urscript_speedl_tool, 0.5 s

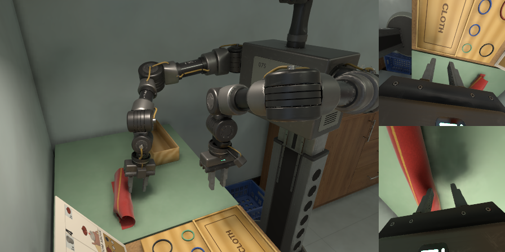R -198 670 802, -17 98 -6, 93 18 33, 43. L 93 541 671, 0 100 0, -91 0 -41, 30. Camera 723, 0 44 90, 100 -1 0

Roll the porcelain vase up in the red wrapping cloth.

speedl(in_tool([0.002, -0.135, 0.011, -0.01, 0.00, 0.00]), a=5) # right
rq_move(149) # right
speedl(in_tool([0.000, 0.000, 0.000, 0.00, 0.00, 0.00]), a=5) # left
rq_move(185) # left
